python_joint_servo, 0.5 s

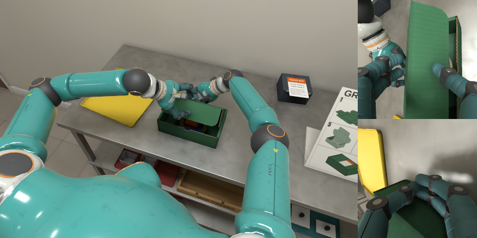R joints 84 23 -70 40 120 -61 109, 609 47 901, 2 67 -74, 3 -74 -67, 0, tips 0 -3 145, 12 5 146, -12 5 146. L joints 71 49 -50 121 58 -69 73, 478 6 1034, 49 -51 -71, -81 2 -58, 41, tips 0 30 145, 12 -28 146, -12 -28 147. Torso joints 482. Base. Camera -40 -137 1633, 58 21 -79, 34 -94 0
right.servo_j([1.459, 0.397, -1.218, 0.702, 2.100, -1.058, 1.897])
right.gripper.move(0.000)
right.move_thumb(0.000, -0.003, 0.145)
right.move_index(0.012, 0.005, 0.146)
right.move_middle(-0.012, 0.005, 0.146)
left.servo_j([1.241, 0.859, -0.871, 2.119, 1.006, -1.202, 1.272])
left.gripper.move(0.041)
left.move_thumb(0.000, 0.030, 0.145)
left.move_index(0.012, -0.028, 0.146)
left.move_middle(-0.012, -0.028, 0.147)
torso.move(0.482)
base.move(0.000, 0.000, 0.000)

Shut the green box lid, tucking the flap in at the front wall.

right.servo_j([1.460, 0.397, -1.218, 0.703, 2.100, -1.056, 1.899])
right.move_thumb(0.000, -0.002, 0.145)
right.move_index(0.012, 0.005, 0.145)
right.move_middle(-0.012, 0.004, 0.146)
left.servo_j([1.140, 0.836, -0.920, 2.114, 0.897, -1.140, 1.265])
left.move_thumb(0.000, 0.029, 0.145)
left.move_index(0.012, -0.028, 0.147)
